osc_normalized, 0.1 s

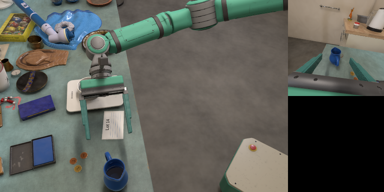R 470 608 901, -64 61 -47, 69 73 1, 112. Camera 143 898 1547, 38 -54 -75, -82 -58 1

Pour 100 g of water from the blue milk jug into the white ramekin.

[0.000, -0.001, 0.000, 0.000, 0.000, 0.000, -0.75]
